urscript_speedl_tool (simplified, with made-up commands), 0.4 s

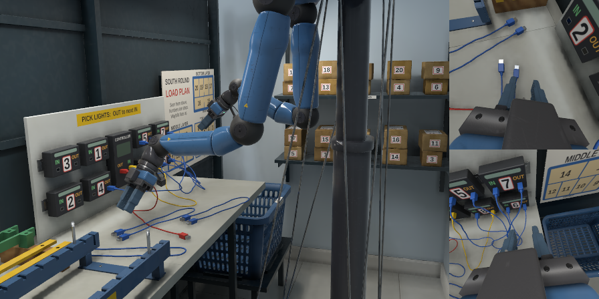R -96 247 1846, -67 71 23, 33 0 94, 34. L -319 421 1305, -46 77 -44, -68 1 73, 34. Base. Camera 495, 0 19 98, 100 3 0

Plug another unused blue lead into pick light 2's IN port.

right: speedl(in_tool([0.000, 0.000, 0.000, 0.00, 0.00, 0.00]), a=5)
right: rq_move(163)
left: speedl(in_tool([0.004, -0.040, 0.046, 0.13, 0.02, -0.18]), a=5)
left: rq_move(163)
set_base([0.000, 0.000, 0.000])
